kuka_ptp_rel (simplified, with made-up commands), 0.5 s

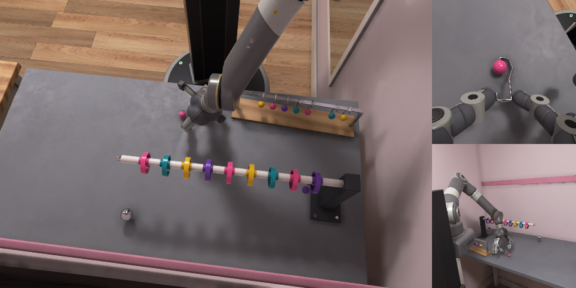R joints -23 62 -41 109 -139 -46 29, 468 -166 848, -30 -27 -91, -66 75 0, 21, tips 0 -23 175, 30 95 176, 0 21 178, -30 96 176. Torso joints 858. Base. Camera 957 -191 1784, -37 7 -92, 20 98 0

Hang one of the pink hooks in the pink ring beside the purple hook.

PTP_REL {A1 3.97, A2 0.70, A3 0.17, A4 -4.00, A5 0.22, A6 -9.83, A7 5.79}
GRIP(38.2)
SET_thumb({thumb_x 0.0, thumb_y -7.8, thumb_z 0.1})
SET_index({index_x 0.0, index_y 22.9, index_z -13.4})
SET_middle({middle_x 0.0, middle_y 8.2, middle_z 0.2})
SET_ring({ring_x 0.0, ring_y 18.3, ring_z -11.4})
